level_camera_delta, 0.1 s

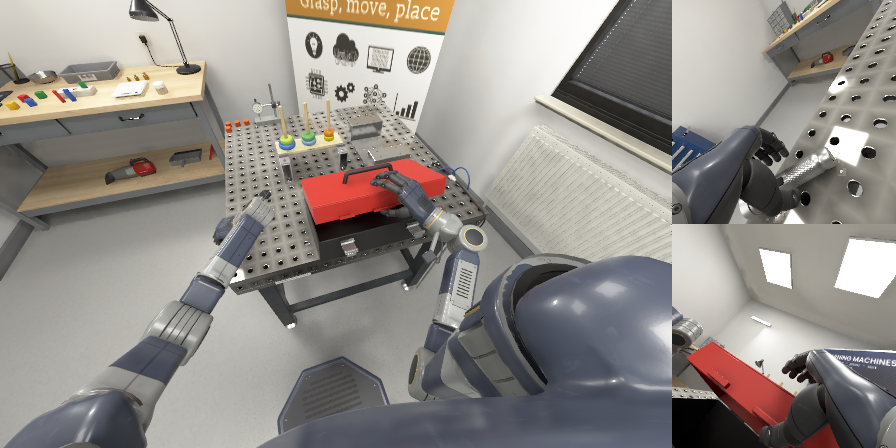R 122 441 434, -67 46 59, -35 -89 30, 80, tips 17 -1 124, 21 93 126, 4 93 125, -12 94 122, -27 95 107. L -339 642 429, -14 99 3, 96 14 -23, 47, tips 15 -17 124, 21 -78 125, 4 -79 125, -12 -79 122, -27 -81 109. Camera 679, 0 79 61, 100 0 0

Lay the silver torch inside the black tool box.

R503470523496500496496t497504501i500500500m500500500r500500500l500500500 L501512500500500500497t500496500i500504500m500504500r500504500l500505500
